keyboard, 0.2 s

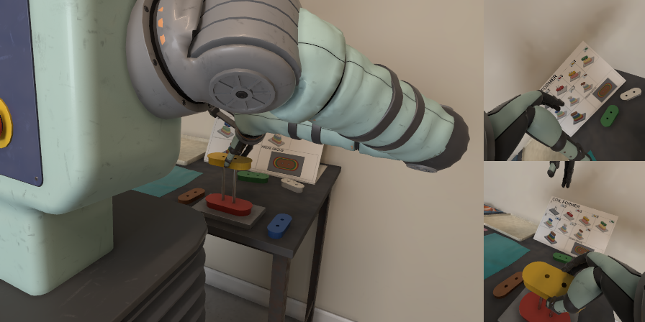R -12 256 720, -42 88 24, 45 -2 89, 43, tips 13 12 105, 18 68 105, 4 67 105. L -40 93 891, 0 100 0, -44 0 -90, 81, tips 13 10 103, 18 -89 104, 3 -90 105. Base. Camera 407, 1 34 94, 100 -3 0

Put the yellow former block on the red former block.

R> a1 f5 x15
